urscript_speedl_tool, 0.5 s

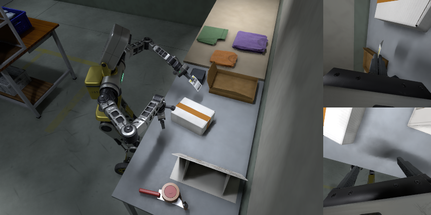R -47 1224 887, 7 100 1, 12 0 -99, 110. L 180 1198 1250, 73 54 -42, -47 84 28, 0. Base. Camera 1411, -3 77 63, 100 4 0

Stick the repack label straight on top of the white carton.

speedl(in_tool([0.000, 0.000, 0.000, 0.00, 0.00, 0.00]), a=5) # right
rq_move(0) # right
speedl(in_tool([0.248, -0.077, 0.138, -0.06, 0.13, 0.08]), a=5) # left
rq_move(255) # left
set_base([0.000, 0.000, 0.000])
